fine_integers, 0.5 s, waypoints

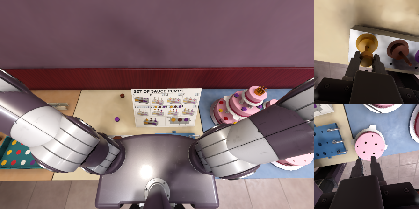R 138 -412 318, 0 0 -100, 0 -100 0, 21. L 160 352 206, 0 -1 -100, 1 -100 1, 31. Base. Head 0 62. Camera 5 1 884, 47 0 -88, 0 -100 0
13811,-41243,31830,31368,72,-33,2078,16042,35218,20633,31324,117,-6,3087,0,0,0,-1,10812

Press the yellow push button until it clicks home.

13776,-41301,31798,31373,71,-36,2078,16019,35212,19677,31320,105,-1,4486,-12,20,0,5,10812
